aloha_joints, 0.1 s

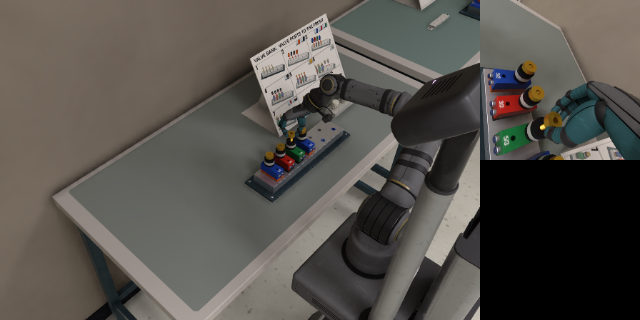R joints 90 61 80 95 -34 51 -48, 480 -187 138, 0 0 -100, 81 59 0, 18, tips 12 25 104, 20 56 105, 5 55 105. Torso joints 585. Base. Camera -177 755 1173, 48 -51 -71, -73 -68 0
[1.568, 1.062, 1.403, 1.661, -0.597, 0.892, -0.836, 0.23, 0.012, 0.025, 0.104, 0.020, 0.056, 0.105, 0.005, 0.055, 0.105, 0.585, 0.000, 0.000, 0.000]

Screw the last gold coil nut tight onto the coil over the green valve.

[1.564, 1.068, 1.399, 1.651, -0.594, 0.901, -0.841, 0.04, 0.013, 0.037, 0.101, 0.019, 0.050, 0.103, 0.005, 0.050, 0.103, 0.585, 0.000, 0.000, 0.000]
